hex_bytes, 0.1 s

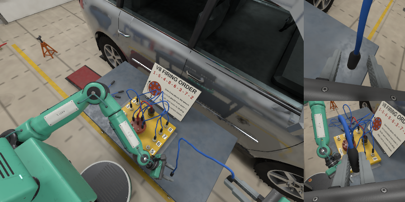R 261 455 11, -47 46 75, 83 -6 55, 15. L 154 823 52, 80 51 -33, -31 -14 -94, 45. Base. Camera 1023, 5 85 53, 100 -6 0

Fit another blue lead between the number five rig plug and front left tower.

800800800800800800FF37FF7FD80B8037F0803F42800800800
